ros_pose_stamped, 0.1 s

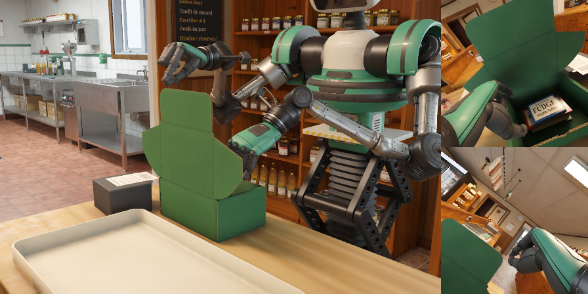R 612 -104 332, 75 11 -65, 65 10 76, 0, tips 15 40 124, 17 51 125, 6 44 68, -10 41 61, -21 40 55. L 555 64 125, 15 -28 -95, -99 -4 -15, 43, tips 15 -8 124, 15 -87 126, 6 -44 67, -10 -41 59, -22 -41 52. Base. Camera 1178 751 403, -63 -74 -22, -76 65 0
right_pose: {position: {x: 0.6115, y: -0.1043, z: 0.3324}, orientation: {x: 0.592, y: 0.690, z: 0.312, w: 0.274}}
right_gripper: {position: 0.0000}
right_thumb: {thumb_x: 0.0148, thumb_y: 0.0397, thumb_z: 0.1244}
right_index: {index_x: 0.0170, index_y: 0.0508, index_z: 0.1255}
right_middle: {middle_x: 0.0064, middle_y: 0.0436, middle_z: 0.0681}
right_ring: {ring_x: -0.0096, ring_y: 0.0414, ring_z: 0.0608}
right_little: {little_x: -0.0210, little_y: 0.0405, little_z: 0.0552}
left_pose: {position: {x: 0.5554, y: 0.0644, z: 0.1248}, orientation: {x: 0.704, y: -0.691, z: 0.156, w: 0.048}}
left_gripper: {position: 0.0430}
left_thumb: {thumb_x: 0.0154, thumb_y: -0.0077, thumb_z: 0.1245}
left_index: {index_x: 0.0147, index_y: -0.0873, index_z: 0.1256}
left_middle: {middle_x: 0.0061, middle_y: -0.0440, middle_z: 0.0669}
left_ring: {ring_x: -0.0097, ring_y: -0.0411, ring_z: 0.0587}
left_little: {little_x: -0.0218, little_y: -0.0410, little_z: 0.0523}
base: {forward: 0.0000, left: 0.0000, turn_left: 0.000}

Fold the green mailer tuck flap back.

right_pose: {position: {x: 0.6412, y: -0.0465, z: 0.3471}, orientation: {x: 0.589, y: 0.693, z: 0.314, w: 0.273}}
right_thumb: {thumb_x: 0.0152, thumb_y: 0.0442, thumb_z: 0.1230}
right_index: {index_x: 0.0177, index_y: 0.0470, index_z: 0.1244}
right_middle: {middle_x: 0.0064, middle_y: 0.0436, middle_z: 0.0680}
right_ring: {ring_x: -0.0098, ring_y: 0.0410, ring_z: 0.0614}
right_little: {little_x: -0.0207, little_y: 0.0405, little_z: 0.0551}
left_pose: {position: {x: 0.5537, y: 0.1251, z: 0.1397}, orientation: {x: 0.696, y: -0.694, z: 0.186, w: -0.015}}
left_gripper: {position: 0.0474}
left_thumb: {thumb_x: 0.0147, thumb_y: -0.0044, thumb_z: 0.1244}
left_index: {index_x: 0.0148, index_y: -0.0886, index_z: 0.1256}
left_middle: {middle_x: 0.0061, middle_y: -0.0440, middle_z: 0.0729}
left_ring: {ring_x: -0.0097, ring_y: -0.0401, ring_z: 0.0617}
left_little: {little_x: -0.0208, little_y: -0.0390, little_z: 0.0583}
base: {forward: 0.0000, left: 0.0002, turn_left: 0.000}
